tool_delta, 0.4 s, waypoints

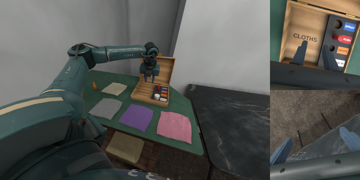R 532 231 -91, 0 100 0, -75 0 66, 110. L 95 296 519, 9 95 29, 95 1 -33, 35. Base. Head 41 35. Camera 412, 0 58 81, 100 0 0

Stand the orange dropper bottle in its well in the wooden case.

L479394490503500493500 B500500500
